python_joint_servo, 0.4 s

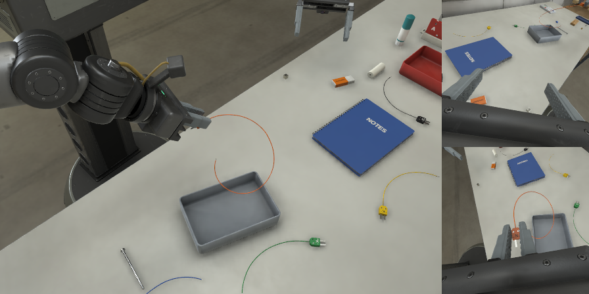R joints 101 38 -97 107 -40 11 -89, 565 -68 216, 19 71 -68, 97 -25 0, 15. L joints 23 69 -11 104 -58 20 -121, 528 387 152, 49 -72 -49, -83 -56 0, 110. Torso joints 723. Camera 925 -381 725, -44 45 -78, 72 70 0
right.servo_j([1.762, 0.665, -1.688, 1.861, -0.697, 0.188, -1.553])
right.gripper.move(0.015)
left.servo_j([0.408, 1.206, -0.190, 1.811, -1.007, 0.340, -2.118])
left.gripper.move(0.110)
torso.move(0.723)

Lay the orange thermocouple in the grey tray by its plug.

right.servo_j([1.761, 0.773, -1.695, 1.876, -0.712, 0.271, -1.645])
right.gripper.move(0.000)
